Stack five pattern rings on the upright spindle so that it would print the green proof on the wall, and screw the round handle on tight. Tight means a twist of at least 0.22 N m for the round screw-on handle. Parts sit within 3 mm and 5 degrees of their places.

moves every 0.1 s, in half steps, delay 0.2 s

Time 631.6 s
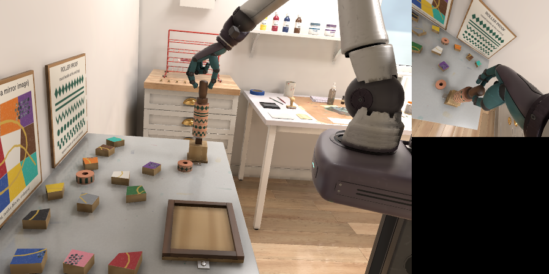C519 R499548523502600501400502500032t515523624i524570625m507571625r490540566l479539560e569452460

R504498501497352503500
R507498501497352500500t499504500i500495500m500495500
R507498501497352500500
R506498500497366500500i500495500m500495500
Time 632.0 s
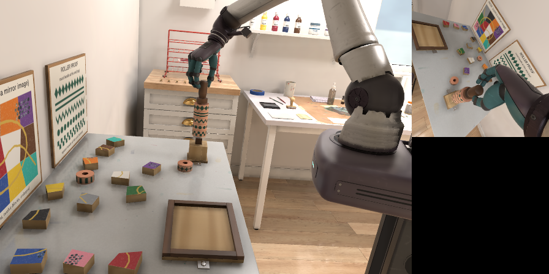C519 R499548523500600501430501428032t516523624i524570625m507571625r490540566l479539560e564461477

R504498501498406499500t500504500i500495500m500495500
Rt500502499i500498499m500499499
Rt501509498i499495498m499497498r500500498l500501498
Rt501515495i499493497m499495497r500500497l501500497
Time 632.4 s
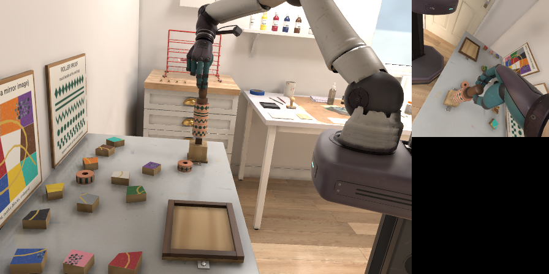C519 R499548523499600500485500401024t515526624i524566626m507565625r490540566l479539560e556473487

Rt501516496i499492498m499494498l501501497
Ri499491498r500500497l501501497
R501498498500512500500r500500497e500494494
R501498498500552500500i499490497m500494498l500500498
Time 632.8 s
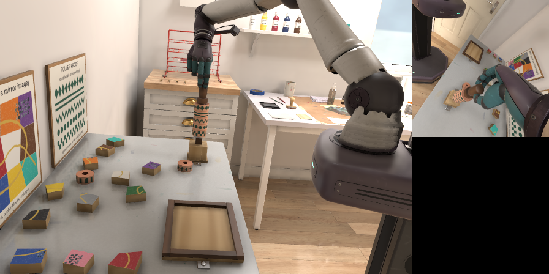C519 R499548524500600500494500400020t515529623i524565625m506563624r490540563l479539557e554475488

R503498497500596500500r500500497l500500498
R503498497500626500500
R504498498500640500500t503514496r500501497l500501498
R501498498499646502500
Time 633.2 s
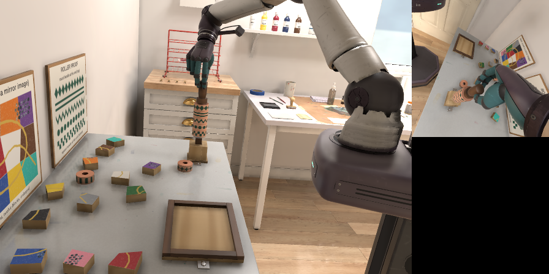C519 R499548523500600500465501406019t513529624i525564625m506563624r490540560l479540554e557472486

R503498500499648502500
R503498500502650501500t505515496r500501498l500501498
R504500498502648501500
R504500498502644501500
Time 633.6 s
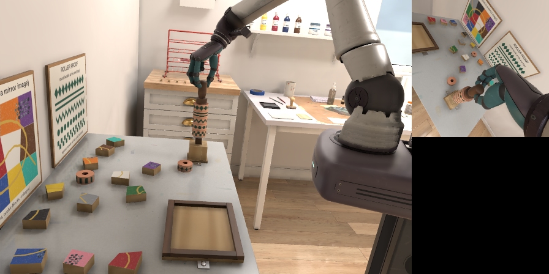C519 R499548523501600500409501459019t513529624i525564625m506563624r490541558l478541552e566459475

R504500498502638501500r499502499
R504500498502622501500
R503500497502604501500e468488410
R501500498503592503500
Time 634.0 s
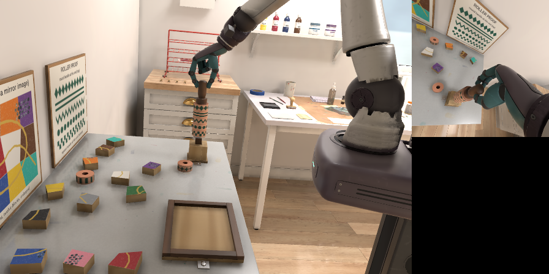C519 R499548523502600499406502534019t514529624i525564625m506563624r490542556l478542551e569451458

R501500498502586501500
R501500498503586500500
R500502500503584500500
R500502500503588500500
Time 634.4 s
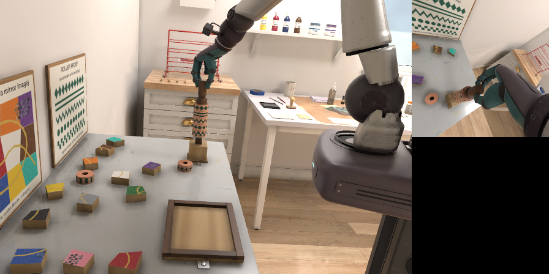C519 R500548523500600499435501576019t514529624i525564625m506563624r490543556l478542551e564449445

R500502500501604498500e358580383
R500500500503622497500
R498498499503636497500
R497498497503644497500
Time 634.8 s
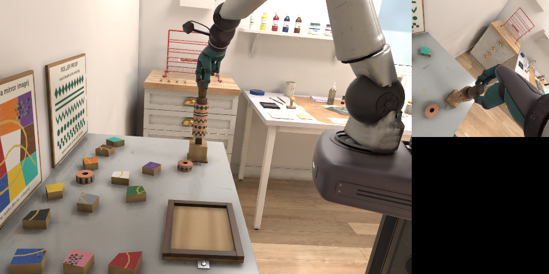C519 R500548523499600498473502596019t514529624i525564625m506563624r490543556l478542551e548455430

R497498497503648497500t505515495i497490497m501496499
R500500497503648497500
R501500498501648496500
R501500498500648497500
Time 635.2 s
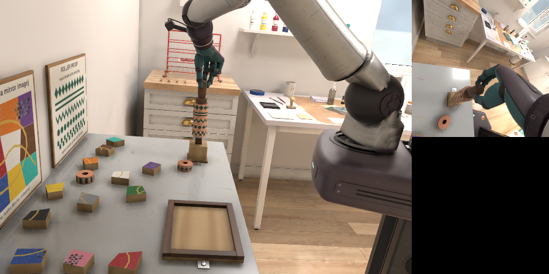C519 R499548523499600499555501583019t514529624i524564625m506563624r490543556l478542551e524476419

R503500500500648497500
R503500500498632499500t503512497i499492498m500497499
R504500498497558497500t501504499i500497499m500499499
R504500498497472497500t500499500i500501500m500501500e499498476
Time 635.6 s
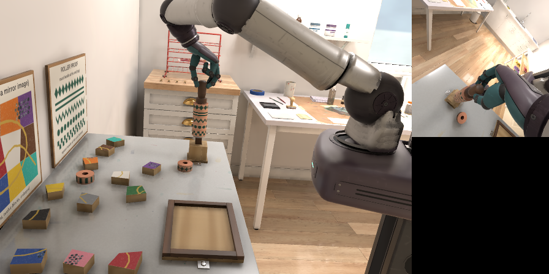C519 R499548523499600501598501518020t515529623i524565625m507563624r490543556l478542551e512492433

R503500497498404499500t500497500i500503500m500503500
R503500497500372500500t500496500i499504500m500504500
R504498498500358500500m500504500
R504498498501354498500i500502500m500504500r500499501l500499501
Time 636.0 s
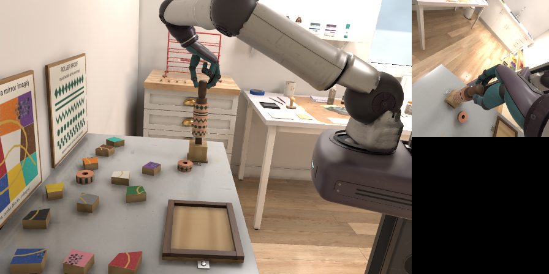C519 R499548523499600500596501528024t515526624i524567625m507565624r490543556l478542551e512494435

R504500498501352498500i500502500r500499502
R501500498503352500500
R501502498503352500500m500501501r500498506l501499505
R501502498503354500500t500499501m500501501r500500504l501499504
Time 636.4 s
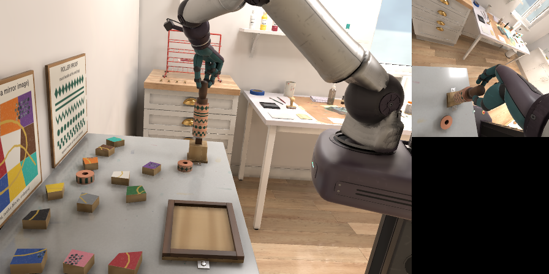C519 R499548523499600499548502588030t515524624i524570625m507569624r490542557l478541552e521479419

R501500498504368501500r500499503
R501494498503386503500r500500502l501498503
R501490498505400504500r500500502e626438599
R500490500505408504500r500500502e603462589
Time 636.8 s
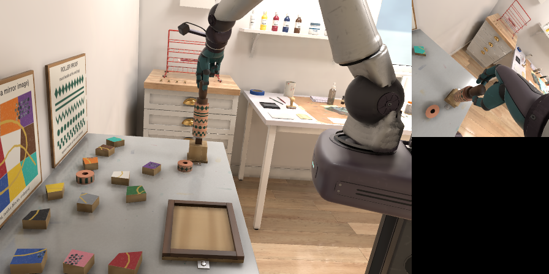C519 R500549523501600498481503598032t515523624i523571625m507570625r490541561l478540555e543458427

R500490500505412504500r500500502l500500501e585476582
R502492501503414503500r500500502l500501501
R502490501500410503500r500500502
R502492501500396503500l500501501
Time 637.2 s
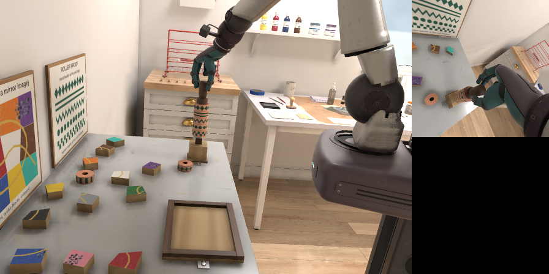C519 R499549523501600499434502576032t515523625i523571625m507570625r490541564l479538558e560450442

R499492502499382504500r500499501
R499494502500368506500
R500494503499358504500
R502494501499354504500
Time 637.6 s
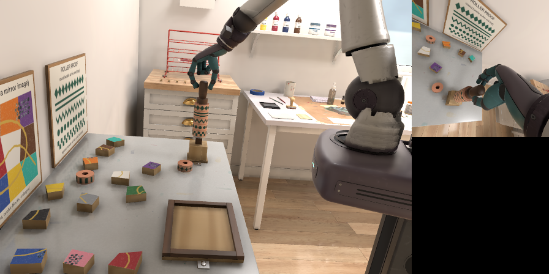C519 R500549523503600500405502532032t515523625i523571625m507570625r490541566l478539559e567450455

R504496501497352503500e464568608
R506496500497352503500
R507498501496352502500t500506500i500496500m500495500
R506498500497352500500
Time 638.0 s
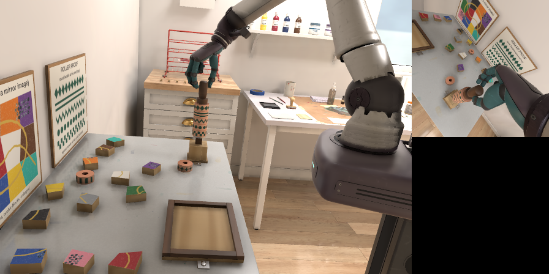C519 R499548523501600501415502447033t515523625i523571625m507570625r490540566l478539559e565458471

R506498502497360500500t500506500i500496500m500495500
R504498501497398500500t500500499i500496500m500495500
Rt500499500i500496500m500499500
R504498498498474499500t500505499i500499500m500499500
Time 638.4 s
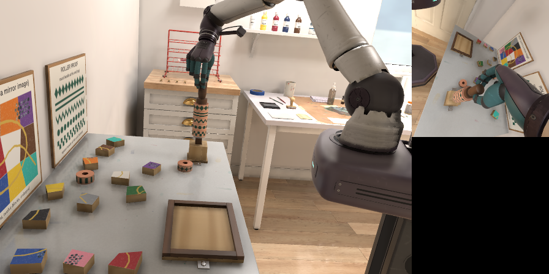C519 R499548523499600501477501403023t515528625i524567625m507565625r490540566l478539559e556470484

Rt501514497i499497499m500497498r500500498l501500498
Rt501520495i499494498m499493497r500500497
Ri499492498l501500497
R501498498500508500500t501511497i499493498m500495498r500500497
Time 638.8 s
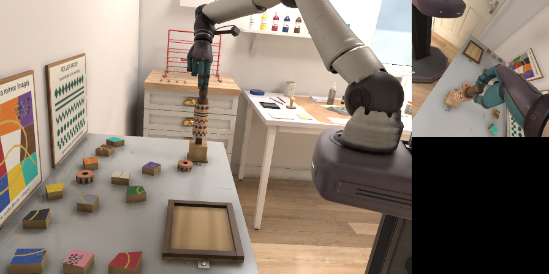C519 R499548523500600500494500400021t515529624i523567626m507564625r490540565l479539558e553475487

R501498498500546500500r500500497l501500497
R501498498500588500500e536452470
R504498498500622500500r500500497l500500498
R503498497500638500500t502513496i499493498m499495498l500500498
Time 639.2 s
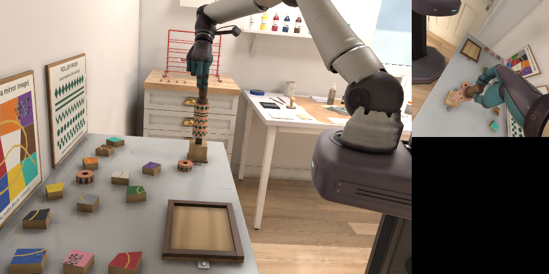C519 R499548523500600500489500401020t515530624i524566625m506563625r490540562l479539556e554474487

R501498498500646500500t503515496i499492498m499494498r500501497l500500498
R503498500500648500500t503517495i499491498m499493498l500501498
R503498500499648502500r500501498
R504500498500648503500r500501498
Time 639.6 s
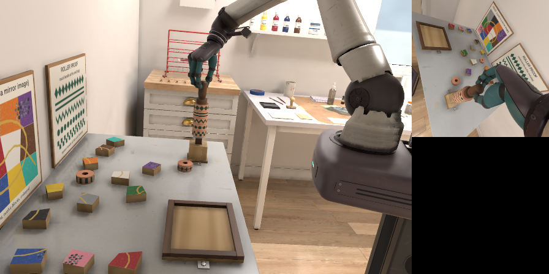C519 R499548523501600500421501438019t514530624i524566625m506563625r490540559l479539553e562463478

R504500498502644501500l500501499
R505500497502640501500
R504500498502626501500r499502499l500501499
R504500498502608501500
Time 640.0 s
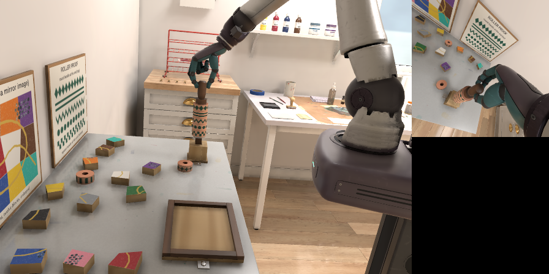C519 R499548523501600499401501513019t514530624i524566625m505562625r490541557l478541551e567453462

R501500498502594501500
R500502500502588501500e436508412
R498502499503586500500
R498502499503586500500
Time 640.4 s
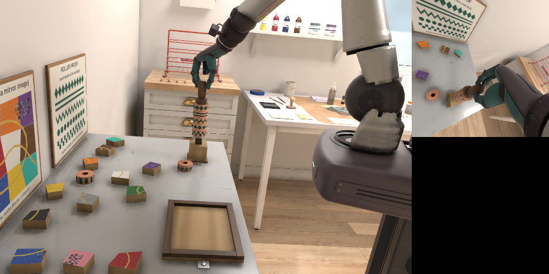C519 R500548523501600499422501562019t514530624i524566625m505562625r490543556l478541551e566449448

R500500497501588498500
R500502500501604498500
R500500500503622497500t504516495i498490497
R498500499503636497500
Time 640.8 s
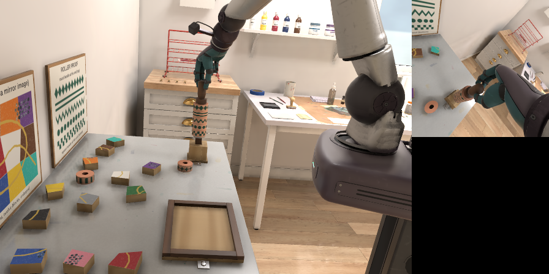C519 R500548523499600498464501593019t514530624i524566625m505562625r490543556l478541551e552453433

R497498497504644495500
R498498499503646497500
R500500500503648497500
R503500500503648497500
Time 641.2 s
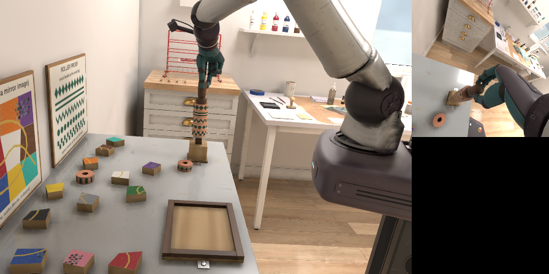C519 R499548523499600499536502593019t514530624i524566625m505562625r490543556l478541551e528472418

R503500500500648497500
R503500500498648499500e457584634
R503500500497638497500t503513496i499492497m501496498
R504500498497568497500t501505499i500497499m500498499
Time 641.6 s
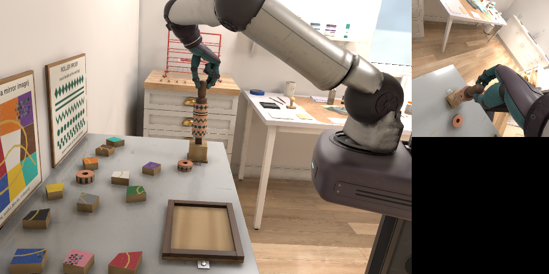C519 R499548523499600501592501539019t514530624i524566625m505562625r490543556l478541551e513491426

R504500498497480497500t500499500i500501500m500501500
R504500498498410499500t500497500i500503500m499503500
R503500497500372500500t500496500i500505500m500505500e524446379
R501498498501358498500t500489500i500512500m500514500r500499502l500499501
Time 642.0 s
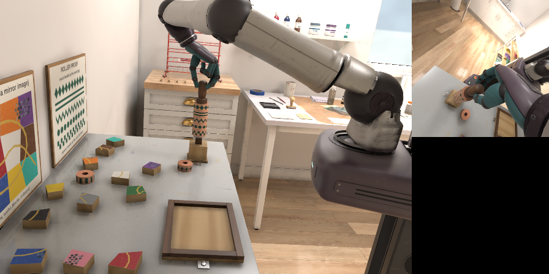C519 R499548523499600500599501510021t514528624i524567625m505563625r490543556l478541551e510498439

R503498500501354498500i500509500r500498506l501498505
R504498498501352498500t501493500i500505500m501508500r500499505l500499504
R504500498503352500500r500499503l500500505
R503500497503352500500i500499500r501498503l501499504
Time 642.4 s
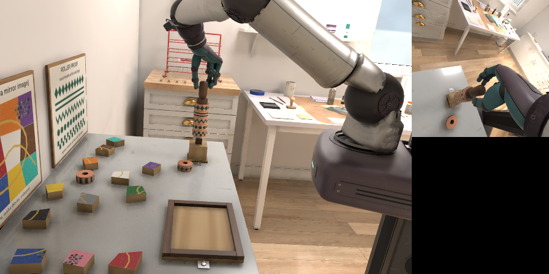C519 R499548523499600499565502576043t514518624i524577625m505576625r490541560l478540554e516487421

R503502497503354500500r501498504l501499504
R501500498504370501500
R500496500505388504500r500500502
R498492499505404504500r499501501e629430601
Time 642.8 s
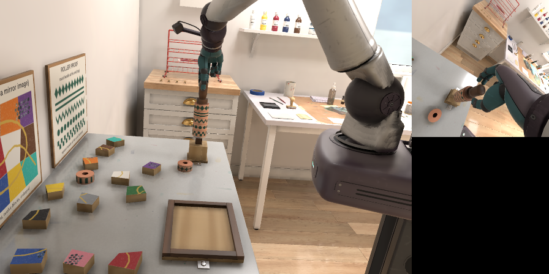C519 R500549523501600497491503600044t515517624i524577625m506576625r491539564l479539559e535465421

R500490500503412503500e613452598
R500490500503414503500r500501501e597470590
R502490501503416503500
R502490501502416504500
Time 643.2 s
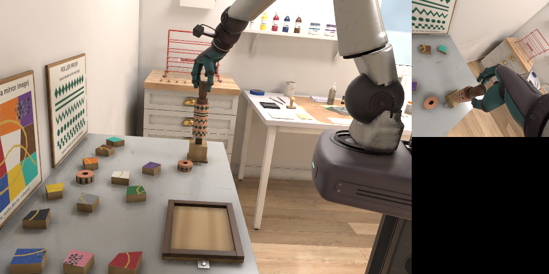C519 R499550523501600499446502584044t515517624i524576625m506576625r490540565l479539559e555452437

R500490500500404503500
R500492500499390504500
R499492502499374504500
R500494503499362504500
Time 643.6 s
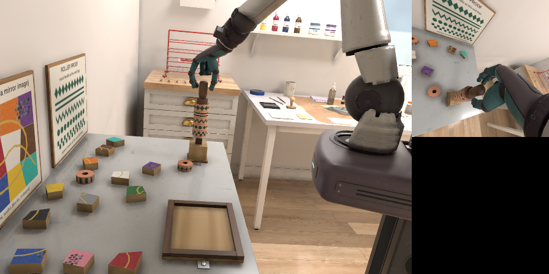C519 R500549523502600500411502545044t515517624i524576625m506576625r490540566l479539559e566450450

R502494501499356504500
R504496501499354504500
R504496501497352503500
R504498501496352502500e447582597
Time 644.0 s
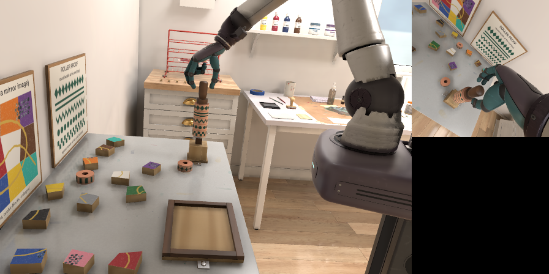C519 R499549523502600501404502473044t515517624i524576625m506576625r490540566l479539559e567455466

R506498502497352500500
R506498500497352500500
R506498500496382499500
R504498501497424497500
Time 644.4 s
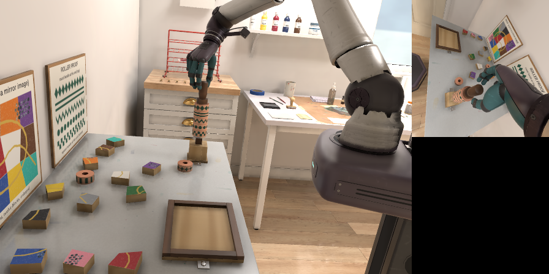C519 R499549523500600501453501412044t515517624i524576625m506576625r490540566l479539559e560466481

hold
hold
R503498497
hold
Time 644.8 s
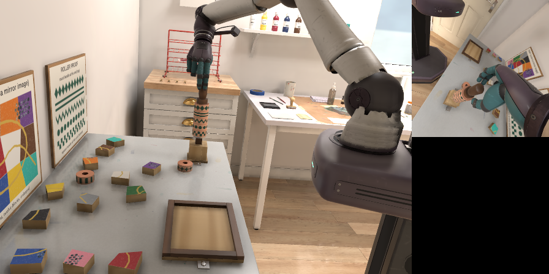C519 R499548524500600500493500400044t515517624i524576625m506576625r490540566l479539559e553475487

hold
hold
R501516498
R501532498
R503548500
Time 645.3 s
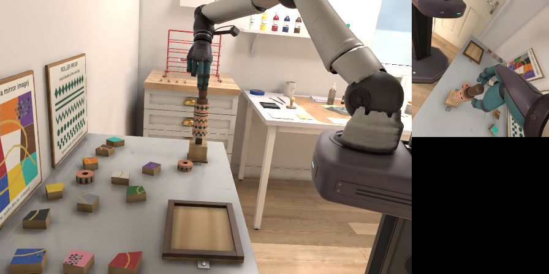C519 R499548523500600500495500400044t515517624i524576625m506576625r490540566l479539559e552475487

R503552500
R503548500
R503538497
R503522497
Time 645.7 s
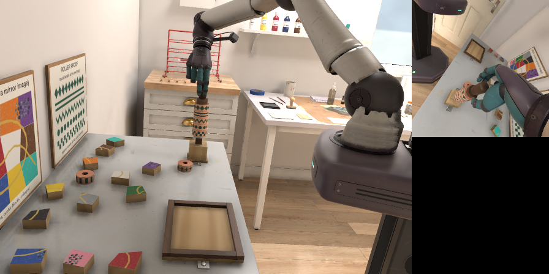C519 R499555523500600500495500400044t515517624i524576625m506576625r490540566l479539559e552477488

R501510498
hold
Rt500506500i500494500m500495500
Rt500512500i500488500m500489500
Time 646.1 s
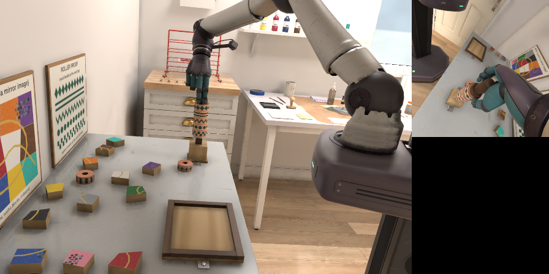C519 R499560523500600500495500400044t515517624i524576625m506576625r490540566l479539559e551478489

Rm500489500
Rt500511500i500491500m500489500
Rt500506498i499497499m500499499
Rt502519494i498492497m500495497r500500498l500500498
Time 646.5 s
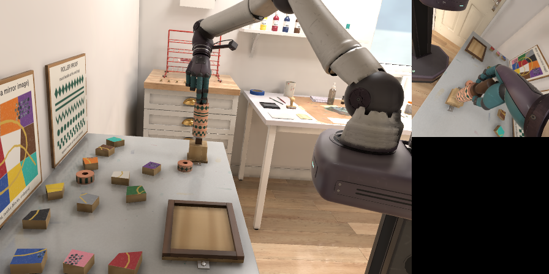C519 R499560523500600500495500400031t515523624i524570626m506570625r490540566l479539559e551478489

Rt503532488i497486495m499489494r500500497
Rt503533488i498483495m499486494l501500497
R503498497500508500500t503532488i498481494m499484494r500500497
R503498497500546500500r500500497l501501497
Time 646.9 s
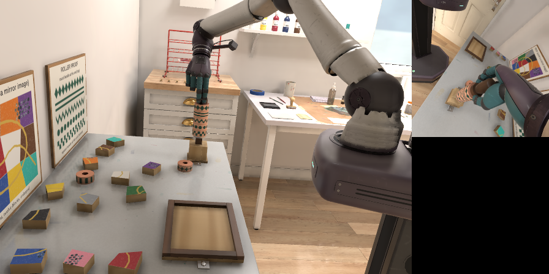C519 R499560523500600500495500400028t515526624i524569625m506568625r490540564l479539558e551479489

R501498498502590501500e539450475
R503498497502624501500t505532488r500500497l500500498
R501498498500640500500l500500498
R501498498499648502500r499500497l500500498
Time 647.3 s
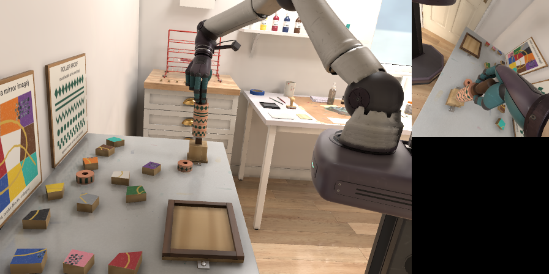C519 R499560523501600500475500403026t513526624i525568625m505567625r491540561l479540555e554475488

R503498500499650502500
R504498498500652503500
R504498498502652501500t506532488r500501499l500501499e521434395
R504498498502650501500
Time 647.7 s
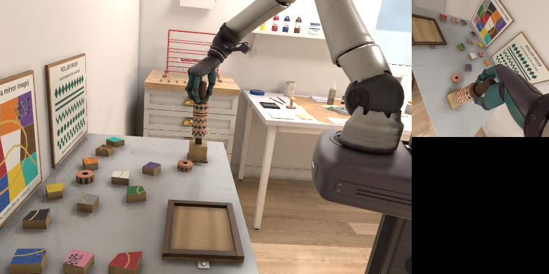C519 R499560523501600500415501448026t513526624i525568625m505567625r490540558l479540553e562463478

R504500498500644500500
R504500498502628501500t507532487r500501499l500501499
R504500498502612501500
R501500498502598501500
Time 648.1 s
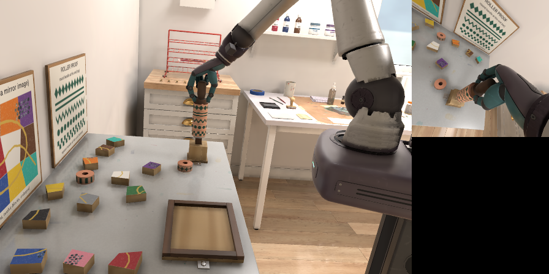C519 R499560523501600499404501526026t513526624i525568625m505567625r490541557l478541552e564454462

R500500497502590501500t506532488r500502499e415516394
R498502499503588500500e400532386
R498502499503588500500
R500500500501588498500
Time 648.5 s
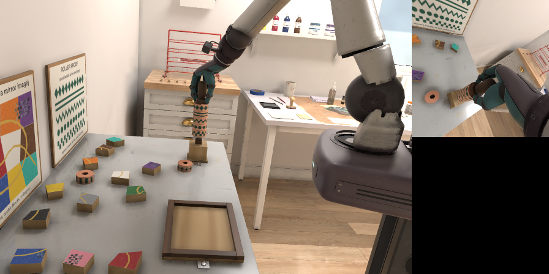C519 R500560523500600498434501575026t515526624i525568625m505567624r490542556l478542551e556453447

R498500499503582497500
R498500499503578497500
R498498499504574498500
R500500500503574500500
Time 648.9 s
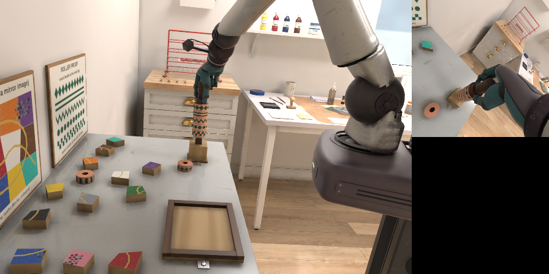C519 R500560523500600498475501597026t514526624i525568625m505567624r490543556l478542551e538462428

R501500498501572498500
R501500498501572498500i496481494m501486495
R501500498501572498500
R500500500501572498500
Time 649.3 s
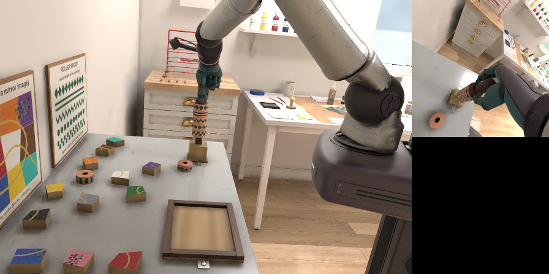C519 R499560523499600500515500599026t514526624i525568625m505567624r490543556l478542551e524477417

R500500500500572500500
R500500500498572499500
R502500501498572499500e462564539
R503500500498572499500t509532488m499485494
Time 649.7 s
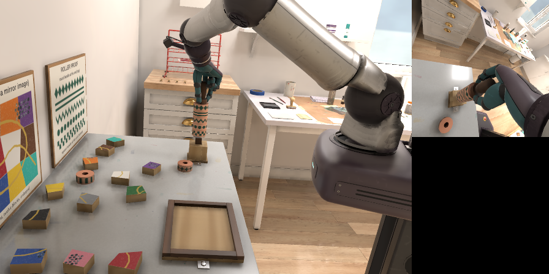C519 R499560523500600501552500586026t513526624i525568625m506567625r490543556l478542551e515490415

R503500500500572500500
R503500500500572500500
R502500501500572500500
R502500501497572500500
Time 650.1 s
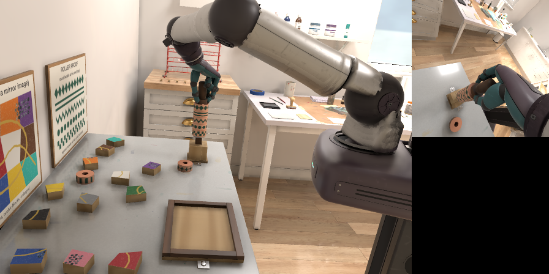C519 R499560523500600500578500563026t513526624i525568625m506567625r490543556l478542551e510499422

R502500501497572500500t511532488
R503500500497572500500
R503500500498574499500
R503500500500570500500e499524575
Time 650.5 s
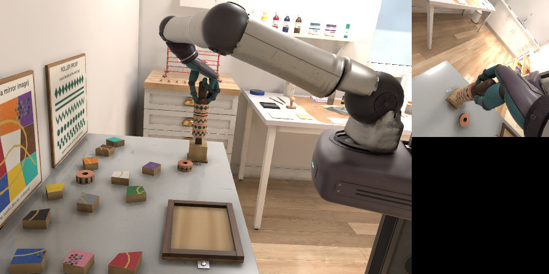C519 R499560523500600501597500525026t512526624i524567625m506568625r490543556l478542551e508504432

R501498498499552502500
R501498498t513533487m500484493
hold
hold
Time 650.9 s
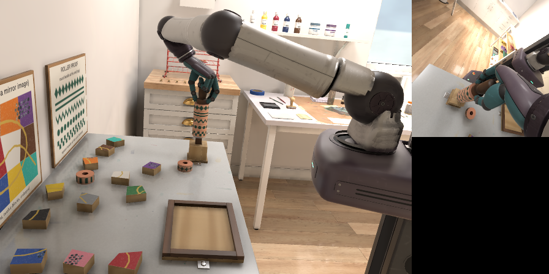C519 R499560523500600501600500491026t511526624i525567625m506568625r490543556l478542551e507507443

R501498498500504500500
Rt515533487m499483493
hold
Rt512525492i497486496m499487495
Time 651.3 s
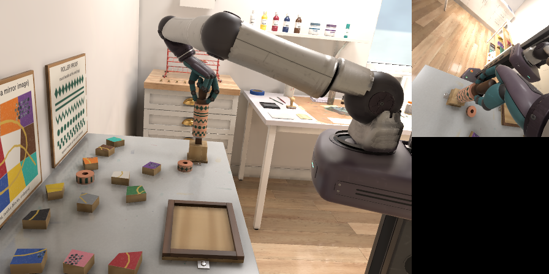C519 R499560523500600500599500483026t511526624i525567625m506569625r490543556l478542551e508507444

Rt504509498i499495499m500495499
Rt499499500i500501500m500501500e503490505
Rt499497500i500503500m500503500
Rt500495500i500505500m500505500
